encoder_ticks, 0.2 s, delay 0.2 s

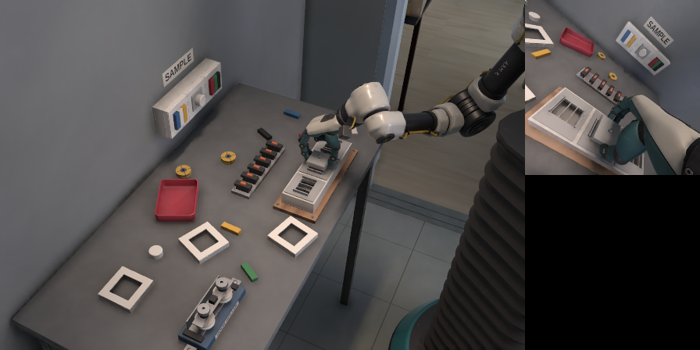R joints 2 18 109 -11 -88 54, 415 -393 78, 0 1 -100, 61 -79 0, 44, tips 15 15 124, 23 75 125, 6 75 125, -10 42 56, -22 42 50. Torso joints 440. Base. Camera 1017 541 1042, -31 -66 -68, -90 43 0
2068,2258,3287,1921,1044,2660,44,15,15,124,23,75,125,6,75,125,-10,42,56,-22,42,50,440,0,0,2048

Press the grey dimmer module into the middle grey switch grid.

2063,2252,3272,1915,1064,2663,29,16,30,122,23,68,124,6,68,124,-10,42,56,-21,41,51,440,0,0,2048
